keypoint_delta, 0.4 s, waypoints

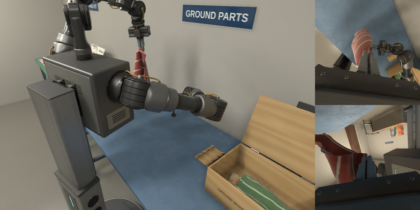R -52 578 1018, -98 17 5, -5 -1 -100, 2. L -92 262 1100, 8 99 6, 97 -6 -22, 3. Base. Camera 803, -1 49 87, 100 1 0

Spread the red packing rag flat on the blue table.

R505492493501507497501507506 L493503510497500495506500493 B500500500
